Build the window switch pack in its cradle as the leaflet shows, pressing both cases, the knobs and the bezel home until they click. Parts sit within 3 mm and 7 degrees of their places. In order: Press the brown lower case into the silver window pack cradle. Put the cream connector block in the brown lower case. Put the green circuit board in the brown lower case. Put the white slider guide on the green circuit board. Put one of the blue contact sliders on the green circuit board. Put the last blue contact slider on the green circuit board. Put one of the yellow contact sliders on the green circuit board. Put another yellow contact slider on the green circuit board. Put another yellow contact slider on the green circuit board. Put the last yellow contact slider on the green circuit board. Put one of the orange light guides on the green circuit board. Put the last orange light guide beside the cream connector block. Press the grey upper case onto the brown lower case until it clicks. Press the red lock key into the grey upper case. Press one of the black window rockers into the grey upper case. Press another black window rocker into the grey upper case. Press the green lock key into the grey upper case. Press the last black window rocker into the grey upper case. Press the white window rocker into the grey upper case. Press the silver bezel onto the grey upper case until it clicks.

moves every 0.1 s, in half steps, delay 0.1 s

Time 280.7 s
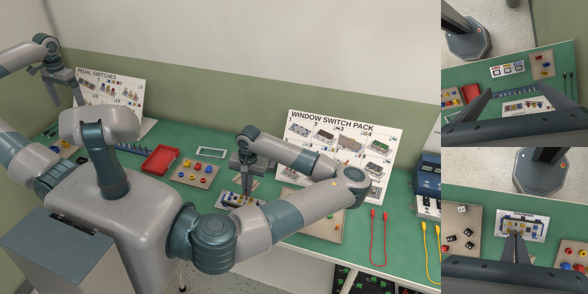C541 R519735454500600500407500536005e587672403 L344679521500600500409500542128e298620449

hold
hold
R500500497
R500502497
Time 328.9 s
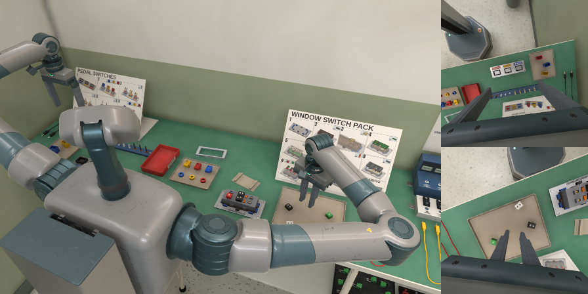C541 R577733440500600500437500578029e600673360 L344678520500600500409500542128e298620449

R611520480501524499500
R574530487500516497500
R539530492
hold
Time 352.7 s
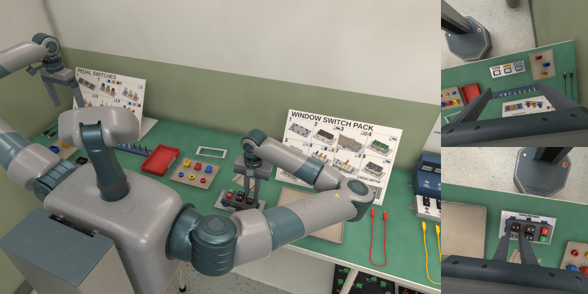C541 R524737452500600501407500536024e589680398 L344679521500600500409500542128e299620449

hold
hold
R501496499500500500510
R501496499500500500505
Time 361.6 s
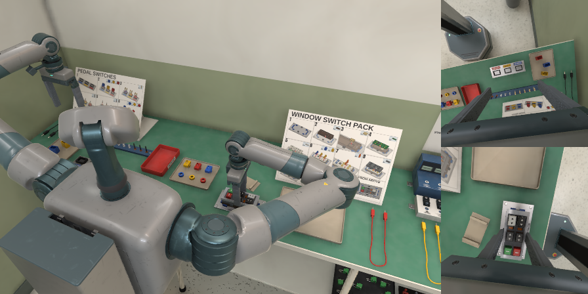C541 R514740453504600499464500407059e583679409 L344678520500600500409500542128e298620449

R502520496
hold
R502516496
R502510496
R502500496
R502496496
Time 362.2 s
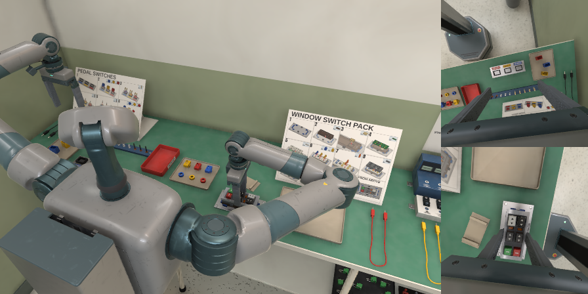C541 R514740453504600499464500407059e583679409 L344678520500600500409500542128e298620450

R500494497
R500492497
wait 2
R500498497500500500500
hold
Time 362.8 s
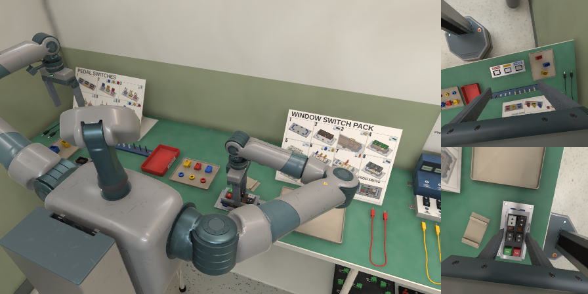C541 R514740453504600499464500407059e582679409 L344678521500600500409500542128e298620449

hold
hold
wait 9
R500498497500500500511
hold
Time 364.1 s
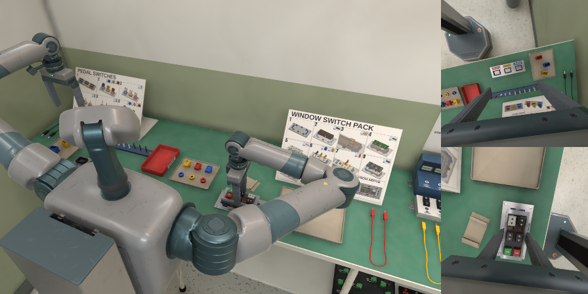C541 R514740453504600499464500407059e583679409 L344678521500600500409500542128e298620449

hold
hold
R501490499
R503470497499500499500
R501456499
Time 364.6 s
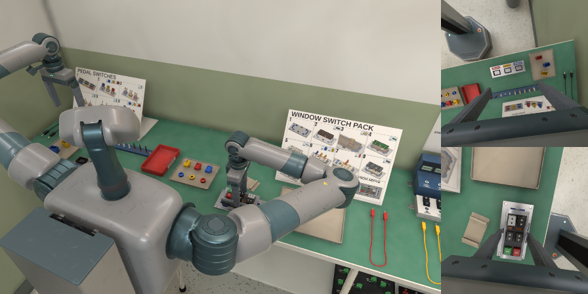C541 R514740453504600499464500407070e583679409 L344678521500600500409500542128e298620449

R500458497
R500458497
R503446494e501448504
R515426489e510424493
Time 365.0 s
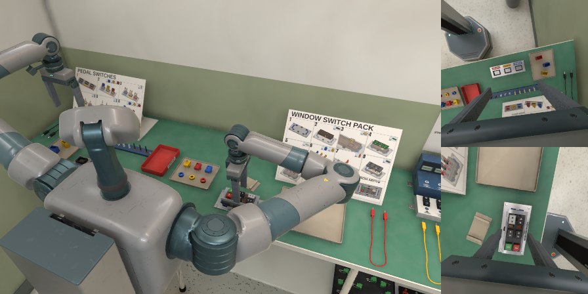C541 R514733453505600498464500407070e582675410 L344678521500600500409500542128e298620449

R534410478e525416472
R557412462500500500520
R586424443
R598444436
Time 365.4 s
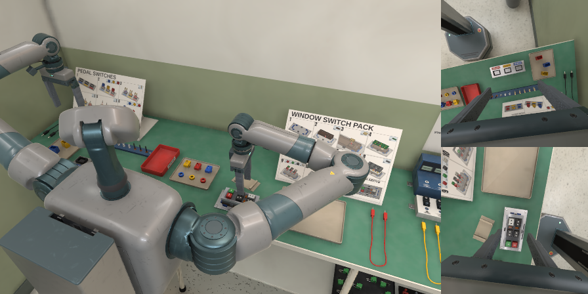C541 R518719450505600498464500407082e586662406 L344679521500600500409500542128e298621449

R588464439
R563480456
R532490476
R513496491
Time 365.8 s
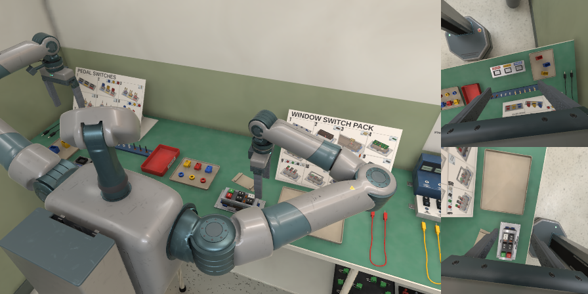C541 R532712441505600499464501407090e594659388 L344678520500600500409500542128e298621449

hold
hold
hold
hold
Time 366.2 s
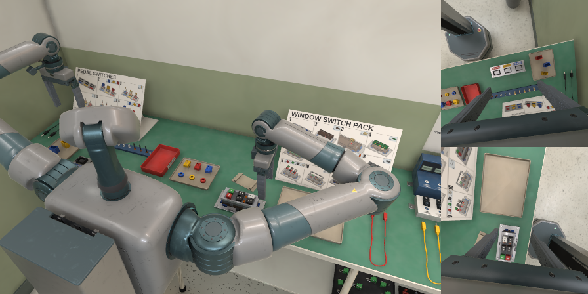C541 R535711440505600498464500407090e595658387 L344678521500600500409500542128e298621449

hold
hold
hold
hold
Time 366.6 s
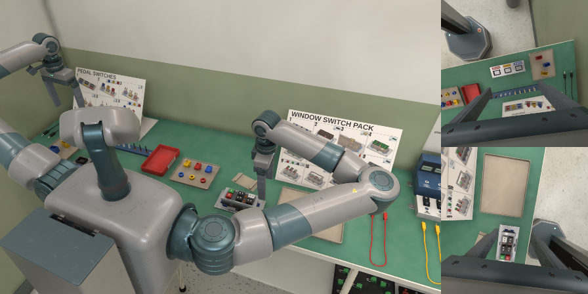C541 R535711440505600498464500407090e595658387 L344678521500600500409500542128e298621449

hold
hold
hold
hold
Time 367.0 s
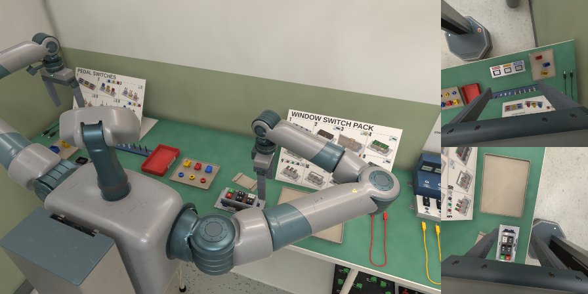C541 R535711440505600498464500407090e595658387 L344678521500600500409500542128e298621449

done
